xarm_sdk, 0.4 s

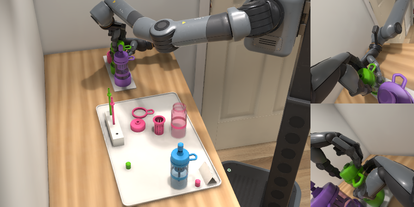R 670 39 88, 26 93 -26, 96 -27 0, 50, tips 17 10 124, 26 77 124, 6 78 124, -14 43 56. L 665 40 148, 1 0 -100, -6 100 0, 50, tips 19 -10 124, 26 -77 125, 6 -77 125, -14 -43 56. Camera -85 1511 1183, 28 -72 -64, -93 -37 0
right.set_servo_cartesian([669.7, 39.0, 88.1, -179.7, -75.2, 74.2])
right.set_gripper_position(446)
right.move_thumb(17.5, 10.1, 123.9)
right.move_index(26.3, 76.5, 124.2)
right.move_middle(5.6, 77.6, 123.8)
right.move_ring(-13.6, 43.1, 56.1)
left.set_servo_cartesian([665.4, 39.8, 147.8, -179.8, 0.3, -176.7])
left.set_gripper_position(445)
left.move_thumb(19.5, -10.3, 123.7)
left.move_index(26.3, -76.8, 125.0)
left.move_middle(5.6, -77.5, 124.9)
left.move_ring(-13.6, -43.1, 56.4)

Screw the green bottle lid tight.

right.set_servo_cartesian([669.3, 39.2, 88.5, -179.2, -75.2, 74.4])
right.set_gripper_position(317)
right.move_thumb(18.9, 41.5, 118.6)
right.move_index(26.3, 63.7, 122.5)
right.move_middle(4.6, 63.3, 120.7)
right.move_ring(-13.4, 43.2, 56.1)
left.set_servo_cartesian([664.9, 40.0, 147.7, -179.8, 0.3, -177.3])
left.set_gripper_position(483)
left.move_thumb(19.5, -7.7, 123.6)
left.move_index(26.3, -79.6, 125.0)
left.move_middle(5.6, -79.2, 124.9)
left.move_ring(-13.5, -43.2, 56.4)
